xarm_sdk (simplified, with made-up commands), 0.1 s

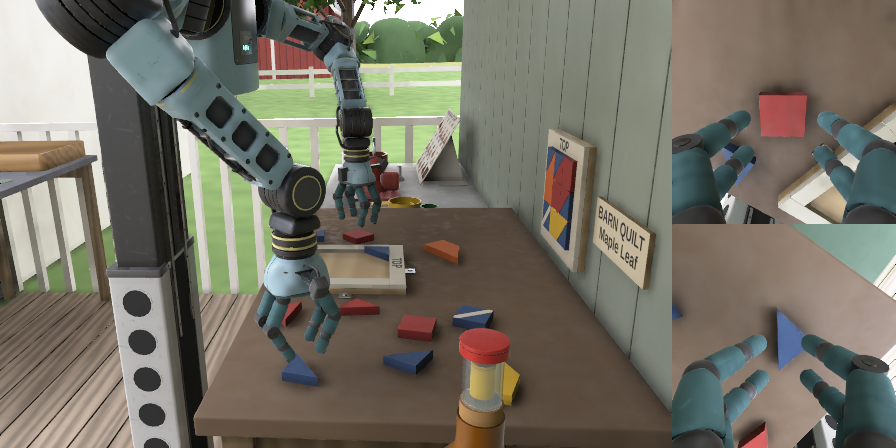R 250 -388 52, 0 1 -100, -87 -50 -1, 29, tips 19 -23 131, 19 23 131, -19 23 131, -19 -23 131. L 307 213 61, 0 0 -100, 64 -76 0, 58, tips 19 37 131, 19 -37 131, -19 -37 131, -19 37 131. Base. Camera 365 -1114 446, -8 95 -29, 100 7 -3
right.set_servo_cartesian([250.0, -387.6, 52.5, -179.6, 0.3, -60.1])
right.set_gripper_position(223)
right.move_thumb(18.6, -22.6, 131.3)
right.move_index(18.6, 22.9, 130.9)
right.move_middle(-18.6, 23.1, 131.1)
right.move_ring(-18.6, -22.5, 130.7)
left.set_servo_cartesian([307.2, 212.8, 60.8, -179.8, -0.1, 40.1])
left.set_gripper_position(439)
left.move_thumb(18.6, 37.0, 130.9)
left.move_index(18.6, -36.9, 130.9)
left.move_middle(-18.6, -36.9, 130.9)
left.move_ring(-18.6, 37.0, 130.9)
base.move(0.0, 0.0, 0.0)

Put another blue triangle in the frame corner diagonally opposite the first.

right.set_servo_cartesian([249.4, -392.6, 49.8, -179.8, 0.1, -60.1])
right.set_gripper_position(227)
right.move_thumb(18.6, -22.4, 131.4)
right.move_index(18.6, 23.5, 130.9)
right.move_middle(-18.6, 23.2, 131.0)
right.move_ring(-18.6, -23.2, 131.2)
left.set_servo_cartesian([307.3, 213.2, 60.6, -179.9, -0.1, 40.1])
left.set_gripper_position(440)
left.move_thumb(18.6, 37.2, 130.9)
left.move_index(18.6, -36.7, 131.1)
left.move_middle(-18.6, -36.7, 131.1)
left.move_ring(-18.6, 36.8, 131.1)
base.move(0.0, -0.1, 0.0)
